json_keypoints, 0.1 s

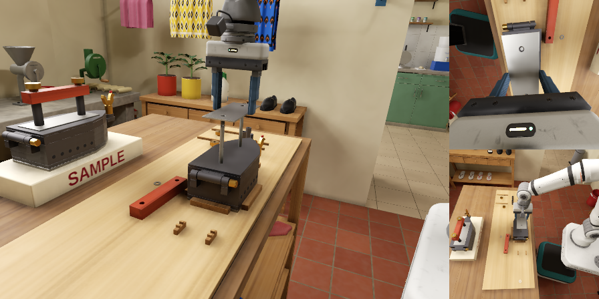R 527 45 1015, 0 0 -100, 96 28 0, 63. Camera 175 529 1139, 57 -75 -34, -78 -62 5
{"arm": {"points": [527.1, 45.6, 1134.6, 487.1, 34.0, 1014.6, 567.1, 57.0, 1014.6]}}

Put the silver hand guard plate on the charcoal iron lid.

{"arm": {"points": [527.2, 45.6, 1130.4, 489.6, 34.5, 1010.4, 564.9, 56.5, 1010.4]}}
